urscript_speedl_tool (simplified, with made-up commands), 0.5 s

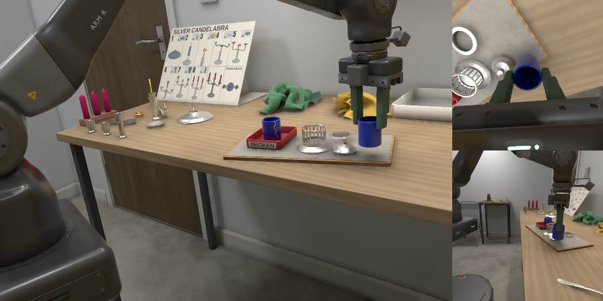R 253 246 780, 0 100 0, 57 0 -82, 44. Camera 335, -4 33 94, 99 12 0

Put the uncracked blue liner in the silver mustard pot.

speedl(in_tool([-0.037, -0.190, -0.051, 0.00, 0.00, 0.00]), a=5)
rq_move(164)
